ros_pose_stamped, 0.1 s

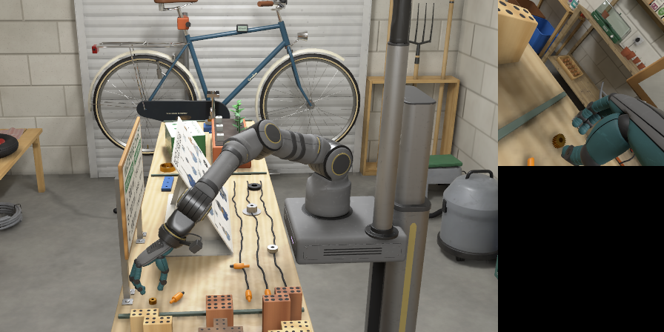R 540 410 39, 0 0 -100, 99 17 0, 26, tips 13 20 104, 20 59 105, 5 58 105. Base. Camera 401 1606 766, -6 -94 -34, -100 7 0
pose: {position: {x: 0.5404, y: 0.4097, z: 0.0386}, orientation: {x: -0.645, y: -0.764, z: -0.001, w: 0.002}}
gripper: {position: 0.0261}
thumb: {thumb_x: 0.0127, thumb_y: 0.0198, thumb_z: 0.1043}
index: {index_x: 0.0199, index_y: 0.0589, index_z: 0.1053}
middle: {middle_x: 0.0053, middle_y: 0.0582, middle_z: 0.1049}
base: {forward: 0.0000, left: 0.0000, turn_left: 0.000}

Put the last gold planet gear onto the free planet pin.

pose: {position: {x: 0.5377, y: 0.4137, z: 0.0212}, orientation: {x: -0.646, y: -0.764, z: -0.001, w: 0.001}}
thumb: {thumb_x: 0.0128, thumb_y: 0.0195, thumb_z: 0.1043}
index: {index_x: 0.0200, index_y: 0.0595, index_z: 0.1051}
middle: {middle_x: 0.0052, middle_y: 0.0578, middle_z: 0.1047}
base: {forward: -0.0001, left: 0.0001, turn_left: 0.000}
